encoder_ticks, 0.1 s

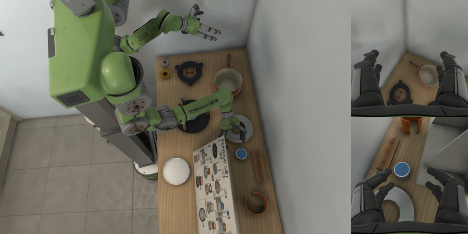R joints -11 -16 43 57 100 111 -28, 447 -301 860, 4 -70 -72, -100 -8 2, 74, tips 19 -45 146, 18 45 146, -18 45 146, -18 -46 147. L joints -16 -61 70 116 127 91 -91, 458 200 1162, 79 21 -58, 26 -97 0, 126, tips 18 74 147, 18 -74 147, -18 -74 147, -18 74 147. Torso joints 816. Base. Camera 207 -603 2040, -1 40 -91, 96 -24 -11
1920,1868,2538,2695,3188,3313,1732,74,19,-45,146,18,45,146,-18,45,146,-18,-46,147,1866,1358,2843,3371,3496,3084,1011,126,18,74,147,18,-74,147,-18,-74,147,-18,74,147,816,0,0,2048

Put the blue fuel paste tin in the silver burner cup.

1956,1841,2485,2729,3207,3093,1762,75,19,-45,146,18,46,146,-18,46,146,-18,-46,147,1866,1358,2842,3371,3496,3084,1012,126,18,74,147,18,-74,147,-18,-74,147,-18,74,147,816,0,0,2048
